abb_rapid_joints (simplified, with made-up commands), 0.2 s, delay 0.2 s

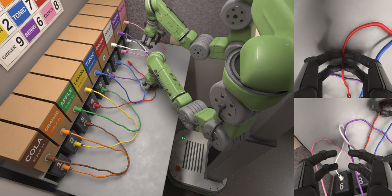R joints 19 -20 76 66 111 157 28, 462 -335 1002, 9 -4 -100, 43 90 0, 24, tips 18 -20 131, 18 20 131, -18 20 131, -18 -20 131. L joints -46 -7 46 65 142 114 51, 407 -138 863, 13 -14 -98, 73 69 0, 3, tips 18 9 132, 18 -10 132, -18 -8 133, -18 9 133. Torso joints 758. Base. Camera 221 503 1721, 19 -53 -83, -96 -27 -4
T_ROB_R: MoveAbsJ [19.4,-20.3,76.5,65.8,111.3,157.4,27.6], v10, fine, tool0;
T_ROB_R: g_MoveTo 23.9;
T_ROB_R: Set_thumb [18.2,-20.2,130.9];
T_ROB_R: Set_index [18.4,19.7,130.9];
T_ROB_R: Set_middle [-18.4,20.0,130.7];
T_ROB_R: Set_ring [-18.4,-19.8,131.0];
T_ROB_L: MoveAbsJ [-45.7,-6.7,45.9,65.2,142.1,114.4,51.4], v10, fine, tool0;
T_ROB_L: g_MoveTo 2.9;
T_ROB_L: Set_thumb [18.2,8.7,131.6];
T_ROB_L: Set_index [18.4,-10.2,131.8];
T_ROB_L: Set_middle [-18.4,-8.0,132.6];
T_ROB_L: Set_ring [-18.4,9.1,132.9];
Set_torso [757.5];
Set_base [0.0,0.0,0.0];

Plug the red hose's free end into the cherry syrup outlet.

T_ROB_R: MoveAbsJ [19.4,-20.4,76.6,65.8,111.3,157.4,27.5], v10, fine, tool0;
T_ROB_R: g_MoveTo 24.2;
T_ROB_R: Set_index [18.4,19.6,131.0];
T_ROB_R: Set_middle [-18.4,20.1,130.6];
T_ROB_R: Set_ring [-18.4,-19.9,131.0];
T_ROB_L: MoveAbsJ [-45.8,-8.0,46.5,66.3,142.0,114.8,51.2], v30, fine, tool0;
T_ROB_L: g_MoveTo 0.0;
T_ROB_L: Set_thumb [18.1,-9.7,116.1];
T_ROB_L: Set_index [18.4,18.9,107.9];
T_ROB_L: Set_middle [-18.4,20.2,107.1];
T_ROB_L: Set_ring [-18.4,-20.1,106.5];
